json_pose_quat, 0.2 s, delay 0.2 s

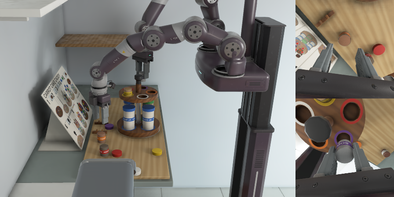R 405 -67 269, 0 -1 -100, 70 -72 1, 37. L 593 125 129, 0 -1 -100, -70 72 0, 52. Base. Camera 436 1548 798, -3 -93 -37, -100 3 1
{"right": {"position": [0.405, -0.067, 0.269], "rotation": [0.004, 0.927, 0.376, -0.001], "gripper": 0.037}, "left": {"position": [0.593, 0.125, 0.129], "rotation": [0.003, 0.375, -0.927, 0.002], "gripper": 0.052}, "base": [0.000, 0.000, 0.000]}

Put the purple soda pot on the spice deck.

{"right": {"position": [0.405, -0.064, 0.265], "rotation": [0.000, 0.927, 0.375, 0.001], "gripper": 0.027}, "left": {"position": [0.593, 0.123, 0.099], "rotation": [-0.002, 0.375, -0.927, 0.001]}}
